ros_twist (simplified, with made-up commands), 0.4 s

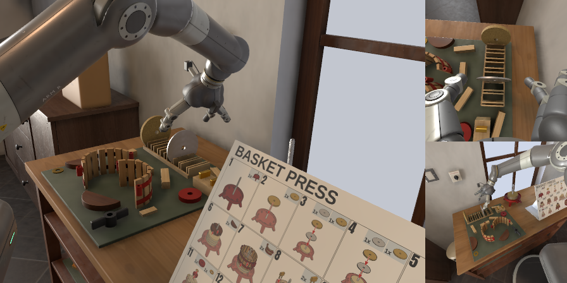R 556 521 953, -23 55 -80, 92 39 0, 126, tips 0 -75 176, 30 125 157, 0 73 178, -30 125 157. Base. Camera 345 -508 1316, 25 89 -38, 97 -26 3

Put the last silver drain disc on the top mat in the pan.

twist: {linear: {x: -0.009, y: 0.018, z: -0.002}, angular: {x: 0.07, y: 0.03, z: -0.01}}
gripper: {position: 0.126}
thumb: {thumb_x: 0.000, thumb_y: 0.000, thumb_z: 0.000}
index: {index_x: 0.000, index_y: 0.000, index_z: 0.000}
middle: {middle_x: 0.000, middle_y: 0.000, middle_z: 0.000}
ring: {ring_x: 0.000, ring_y: 0.000, ring_z: 0.000}
cmd_vel: {linear: {x: 0.000, y: 0.000}, angular: {z: 0.000}}
